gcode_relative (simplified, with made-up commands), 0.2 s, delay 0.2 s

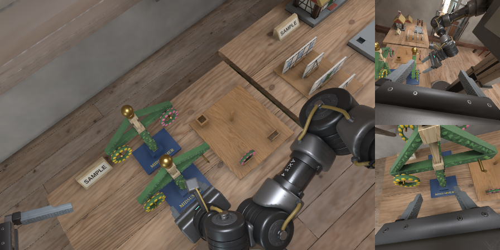R 413 -4 924, 61 14 -78, 20 -98 -1, 78. L 401 183 1163, -17 -90 -40, -98 15 9, 110. Base. Camera 276 -25 1594, 42 -11 -90, -51 -85 -13

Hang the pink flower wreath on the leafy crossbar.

T1 G91 G1 X-1.6 Y-42.8 Z-17.2 A-0.2 B0.1 C-0.2 S77.7
